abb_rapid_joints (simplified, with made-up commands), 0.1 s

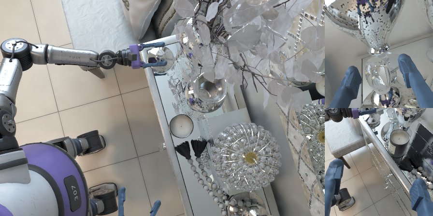R joints 58 31 -35 133 -106 89 36, 397 -55 303, 34 67 -65, 76 -61 -23, 100. L joints 5 55 -22 98 -58 -11 -68, 595 409 90, 99 -15 -7, -15 -99 -1, 58. Torso joints 235. Camera 516 115 1175, 2 8 -100, 96 -27 0
T_ROB_R: MoveAbsJ [58.1,31.4,-34.7,133.0,-106.5,88.8,36.3], v10, fine, tool0;
T_ROB_R: g_MoveTo 100.0;
T_ROB_L: MoveAbsJ [5.1,55.4,-21.7,97.8,-57.6,-10.8,-68.4], v10, fine, tool0;
T_ROB_L: g_MoveTo 58.2;
Set_torso [235.4];

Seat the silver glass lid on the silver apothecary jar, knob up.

T_ROB_L: MoveAbsJ [5.6,55.3,-22.0,97.4,-57.5,-10.6,-68.5], v30, fine, tool0;
